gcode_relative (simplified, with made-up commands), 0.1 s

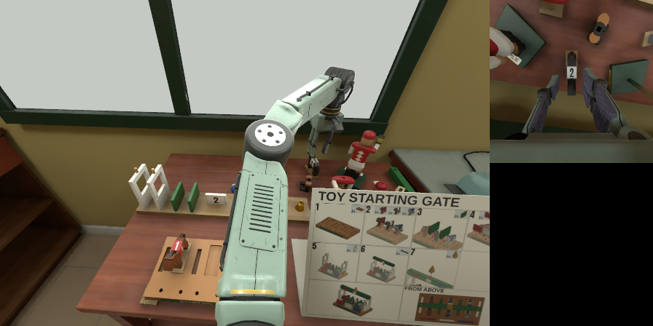R 865 -220 113, 0 0 -100, -20 98 0, 39. Base. Camera 242 6 530, 78 6 -62, 8 -100 0

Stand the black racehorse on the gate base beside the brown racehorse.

G91 G1 X-0.1 Y-0.3 Z-9.0
